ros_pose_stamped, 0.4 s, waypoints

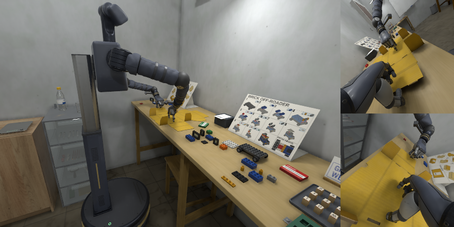R 487 18 16, 1 1 -100, 4 100 1, 52, tips 16 -1 124, 15 88 125, 6 43 67, -10 42 60, -22 40 54. L 500 305 18, 3 -23 -97, -9 97 -23, 21, tips 17 -22 105, 17 -72 107, 6 -43 74, -10 -40 66, -21 -39 60. Base. Camera -93 -1082 477, 44 84 -32, 89 -45 3
right_pose: {position: {x: 0.4873, y: 0.0178, z: 0.0163}, orientation: {x: 0.019, y: 1.000, z: 0.006, w: 0.004}}
right_gripper: {position: 0.0516}
right_thumb: {thumb_x: 0.0155, thumb_y: -0.0008, thumb_z: 0.1239}
right_index: {index_x: 0.0152, index_y: 0.0880, index_z: 0.1252}
right_middle: {middle_x: 0.0062, middle_y: 0.0435, middle_z: 0.0669}
right_ring: {ring_x: -0.0097, ring_y: 0.0418, ring_z: 0.0598}
right_little: {little_x: -0.0216, little_y: 0.0401, little_z: 0.0541}
left_pose: {position: {x: 0.4995, y: 0.3045, z: 0.0184}, orientation: {x: -0.045, y: 0.992, z: -0.117, w: 0.009}}
left_gripper: {position: 0.0211}
left_thumb: {thumb_x: 0.0166, thumb_y: -0.0218, thumb_z: 0.1053}
left_index: {index_x: 0.0167, index_y: -0.0723, index_z: 0.1074}
left_middle: {middle_x: 0.0062, middle_y: -0.0435, middle_z: 0.0740}
left_ring: {ring_x: -0.0098, ring_y: -0.0404, ring_z: 0.0659}
left_little: {little_x: -0.0213, little_y: -0.0392, little_z: 0.0597}
base: {forward: 0.0000, left: 0.0000, turn_left: 0.000}

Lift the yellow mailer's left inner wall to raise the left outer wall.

right_pose: {position: {x: 0.4851, y: 0.0121, z: -0.0078}, orientation: {x: 0.016, y: 1.000, z: 0.002, w: 0.000}}
right_gripper: {position: 0.0363}
right_thumb: {thumb_x: 0.0155, thumb_y: 0.0057, thumb_z: 0.1249}
right_index: {index_x: 0.0152, index_y: 0.0876, index_z: 0.1258}
right_middle: {middle_x: 0.0062, middle_y: 0.0437, middle_z: 0.0699}
right_ring: {ring_x: -0.0096, ring_y: 0.0406, ring_z: 0.0623}
right_little: {little_x: -0.0209, little_y: 0.0400, little_z: 0.0566}
left_pose: {position: {x: 0.5037, y: 0.2737, z: 0.0133}, orientation: {x: -0.045, y: 0.987, z: -0.153, w: 0.010}}
left_gripper: {position: 0.0188}
left_thumb: {thumb_x: 0.0178, thumb_y: -0.0242, thumb_z: 0.1063}
left_index: {index_x: 0.0164, index_y: -0.0728, index_z: 0.1068}
left_middle: {middle_x: 0.0062, middle_y: -0.0435, middle_z: 0.0744}
left_ring: {ring_x: -0.0097, ring_y: -0.0398, ring_z: 0.0659}
left_little: {little_x: -0.0214, little_y: -0.0387, little_z: 0.0598}
base: {forward: 0.0000, left: 0.0000, turn_left: 0.002}
